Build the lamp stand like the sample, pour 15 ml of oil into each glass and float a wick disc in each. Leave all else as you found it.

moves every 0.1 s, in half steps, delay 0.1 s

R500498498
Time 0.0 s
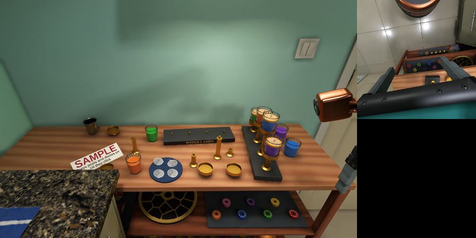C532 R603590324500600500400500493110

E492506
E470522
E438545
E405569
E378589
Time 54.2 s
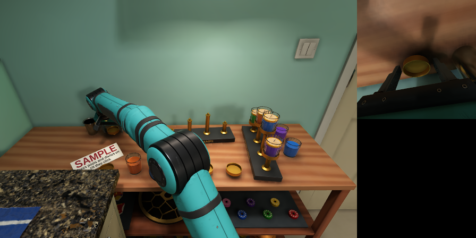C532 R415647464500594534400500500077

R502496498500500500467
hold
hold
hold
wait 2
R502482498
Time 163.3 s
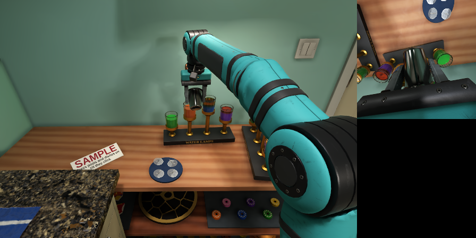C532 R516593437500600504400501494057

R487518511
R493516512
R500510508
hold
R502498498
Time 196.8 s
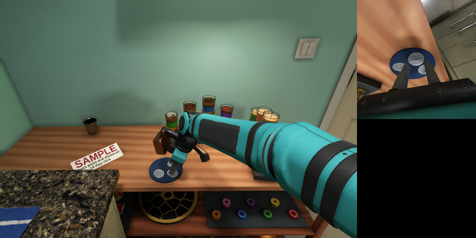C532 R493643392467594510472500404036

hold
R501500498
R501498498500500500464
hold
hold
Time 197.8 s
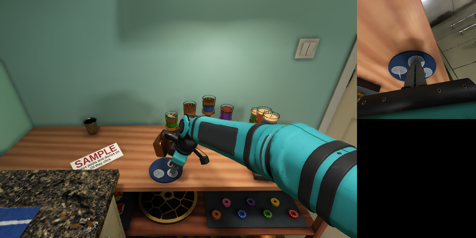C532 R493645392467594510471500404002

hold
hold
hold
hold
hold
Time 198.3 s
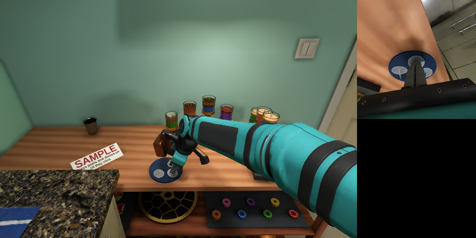C532 R493645392467594510472500404002

hold
hold
R501482498
R502464499500502500500
R509442502500506500500
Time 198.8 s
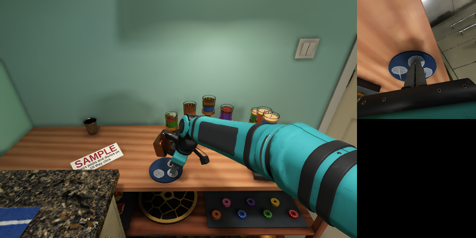C532 R493645392467594510471500404002

R517428509500510500500
R538424522499520498500
R557424534499532498500
R571432542499540496500
R578436547498544496500
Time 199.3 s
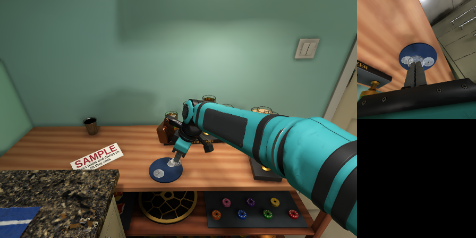C532 R498631395469594513461500408002

R581444551497546495500
R583446556497546495500
R584448559497546495500
R582448562499546496500
R583448568499548496500
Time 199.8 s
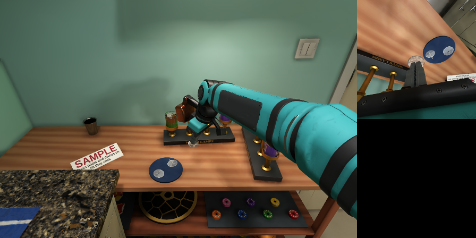C532 R514620405476595519436499424002

R582448571499548496500
R582448573497546497500
R583448577495546497500
R583448579497546498500
R583448582497546496500
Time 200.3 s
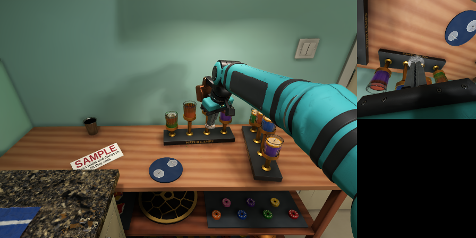C532 R533608422487596523412499453002

R580448586497546497500
R576450589497544497500
R564460589496538499500
R550470582498528500500
R534490570498518500500
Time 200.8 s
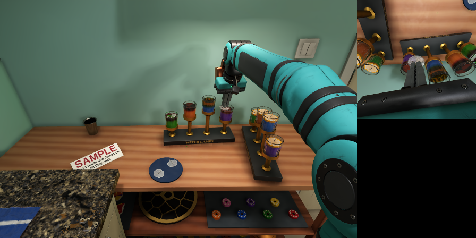C532 R550598441496597523401500485002

R520506557500512498500
R511522537
R505528520
R502522506
hold
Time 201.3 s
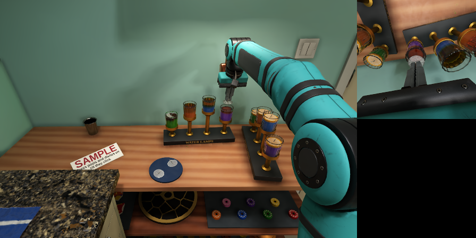C532 R555599453499597523400500494002

hold
R500498498
hold
hold
hold
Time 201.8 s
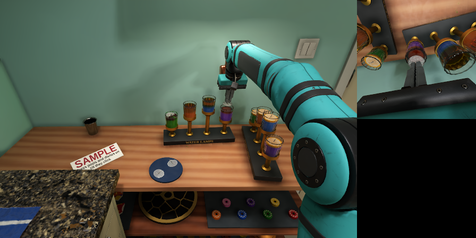C532 R555601453499597523400500494002

hold
hold
hold
hold
hold
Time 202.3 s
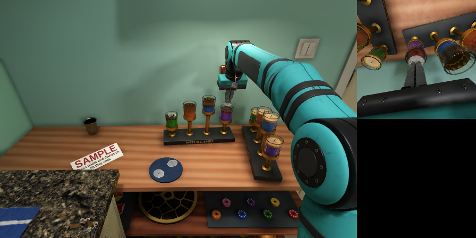C532 R555601453499597523400500494002

hold
hold
hold
hold
hold
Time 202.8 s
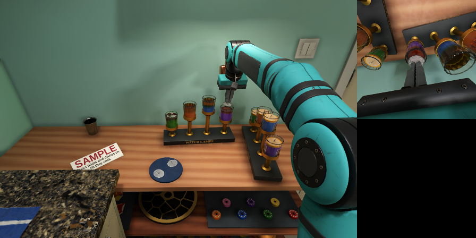C532 R555601453499597523400500494002

hold
hold
hold
hold
hold
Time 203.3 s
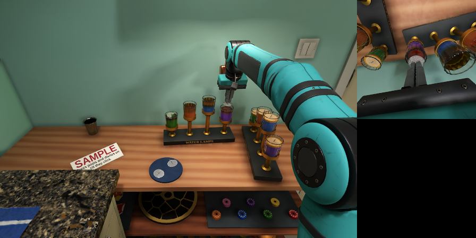C532 R555601453499597523400500494002

R500506498496500502500
R500514498492500502500
R500524500492500502500
R500528500
R500526498
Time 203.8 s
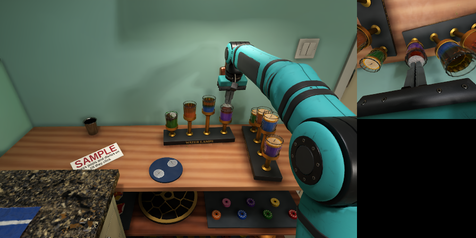C532 R555603453498598520400499494002

R500520498500500500511
R500512498
hold
hold
hold
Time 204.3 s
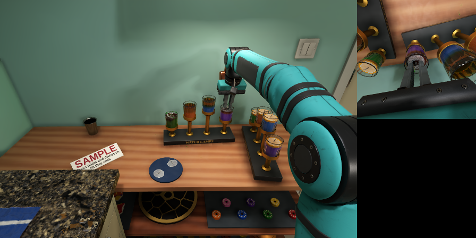C532 R555608453498598519400499494013

hold
hold
hold
hold
hold
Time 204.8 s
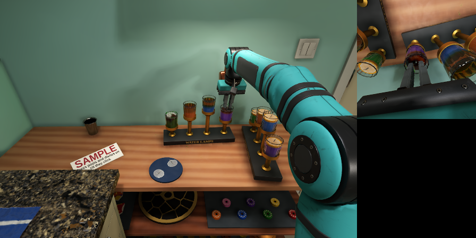C532 R555608453498598519400499494013

R498484498
R498468498
R498452496
R496446492500498500500
R485452479498494500500
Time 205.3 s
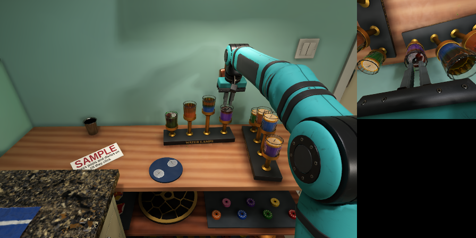C532 R555604453498598519400499494013

R474466464498486500503
R456486445496478500500
R443502426496472500504
R431518412496466499500
R423530405496464499500
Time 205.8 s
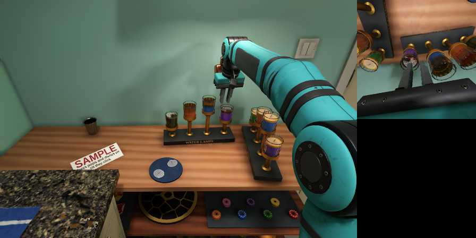C532 R548598445496599517401499483018

R419536404494460499500
R417540405494458498504
R416540409494458498500
R414542411494458498500
R413540416495456497500
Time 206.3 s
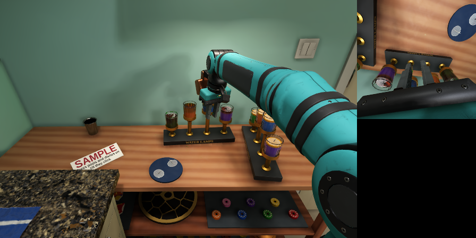C532 R531606425494599512411500455022

R415542420495456497505
R414542424495456497500
R414542428495456496500
R414542434496456496500
R414540438496456496505
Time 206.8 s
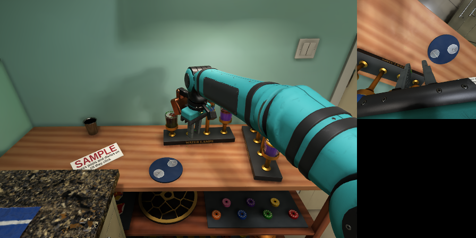C532 R514615410494600507428500431027

R415542444496456495500
R413542447495456496500
R416544454495458496500
R417544462497458495504
R425548467497462495500
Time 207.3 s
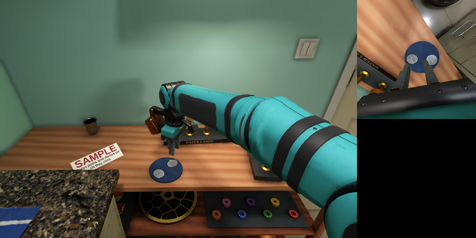C532 R493626397497600502457500410032

R435550472499466496500
R456546481499476498500
R473536487500486500500
R490522492
hold
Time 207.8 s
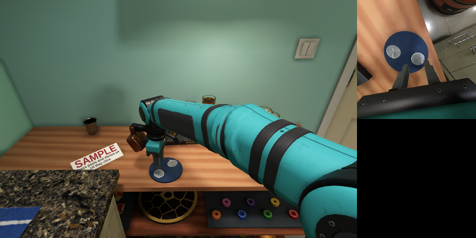C532 R481636392500600500478500402036

hold
hold
hold
hold
hold
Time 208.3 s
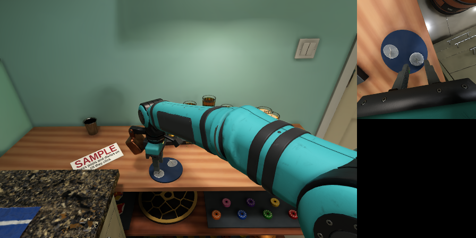C532 R480638391500600500479500402036

hold
hold
R502498500500498500500
hold
hold
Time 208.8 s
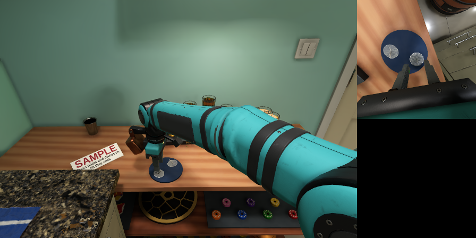C532 R480638391500600500479500402036

R502496498
hold
hold
hold
hold
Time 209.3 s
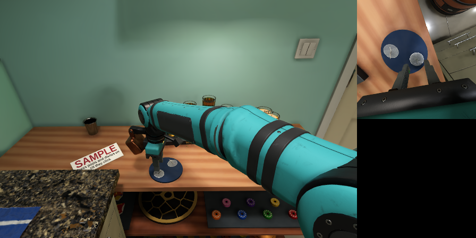C532 R480637391500600500480500402036

hold
hold
hold
R502508500
R502518500
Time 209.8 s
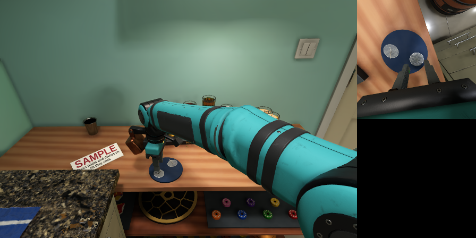C532 R480637391500600500480500402036

R502530498
R502536498
R502534498
R502528498
R502514500
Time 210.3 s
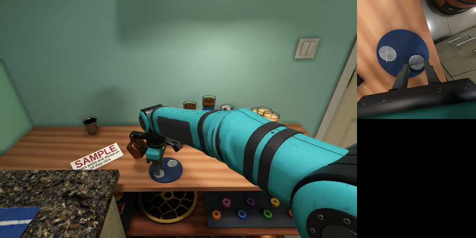C532 R480644391500600500480500402036

hold
hold
R502498498500500500464
hold
hold
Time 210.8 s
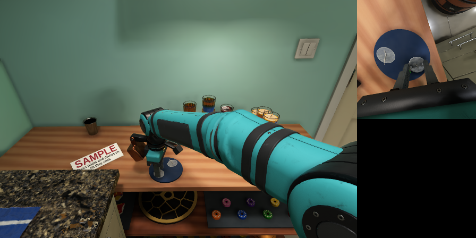C532 R480646391500600500480500402021

hold
hold
hold
hold
hold
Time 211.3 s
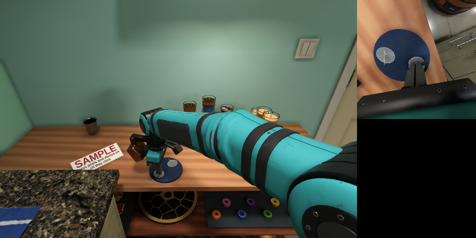C532 R480646391500600500480500402002

hold
hold
hold
R502482498
R502464500
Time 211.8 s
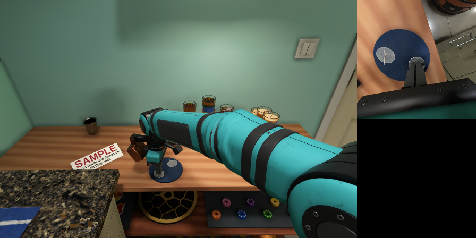C532 R480646391500600500480500402002

R507438505
R515420513
R530406529499500496500
R544400544
R557402560499500494500
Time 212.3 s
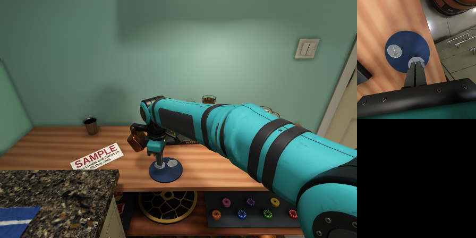C532 R482634394500600500480500402002

R563406571498500492500
R563412579498500492500
R562416585498500492500
R561418590499500494500
R560422592499500494500
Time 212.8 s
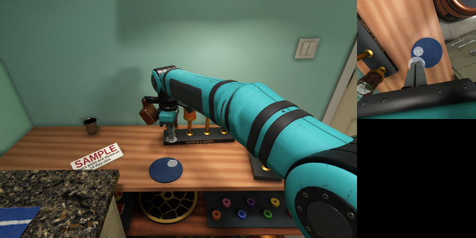C532 R494614409505600499480500402002

R558424594499500494500
R556426597498500492500
R553430599
R549434600501500494500
R540448598501500494500
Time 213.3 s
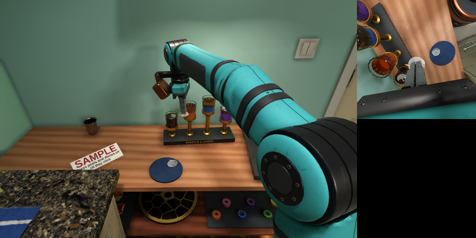C532 R506598430509600497480499402002

R531462590
R519486574
R514506556
R507522535
R504528520
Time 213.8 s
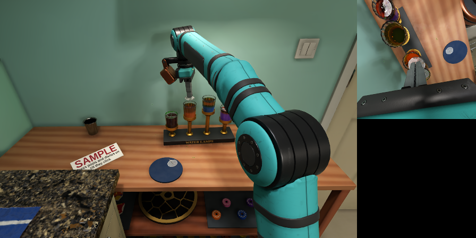C532 R512592448511599497480499402002

R502520508
hold
R502502500
hold
hold
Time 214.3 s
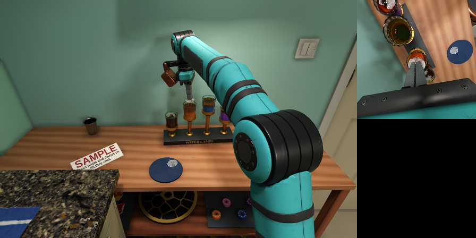C532 R513596451512599497480500402002

hold
R502496498
hold
hold
hold
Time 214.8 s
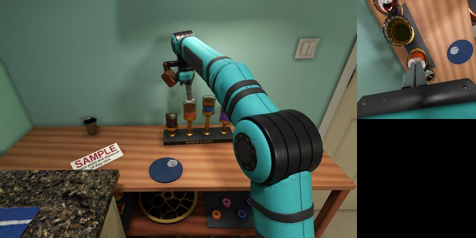C532 R513596451512599497480500402002

hold
hold
hold
hold
hold
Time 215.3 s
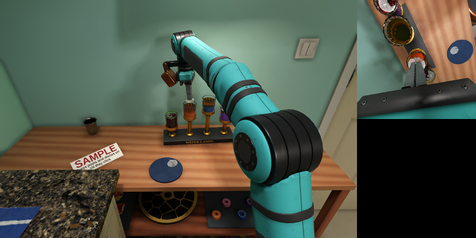C532 R513596451512599497480500402002

hold
hold
hold
hold
hold
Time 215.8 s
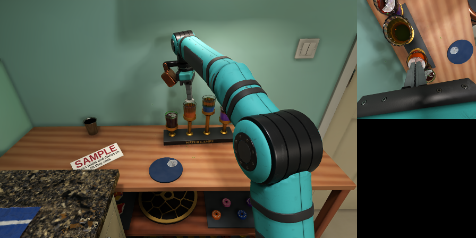C532 R513596451512599497480500402002

hold
R502498498
R502506498
R502514498
R502524498
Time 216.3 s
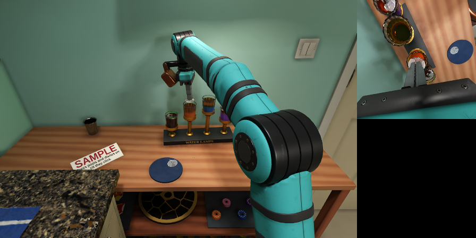C532 R513596451512599497480500402002

R502528498
R502526498
R502520498500500500511
R502512498
R502504498
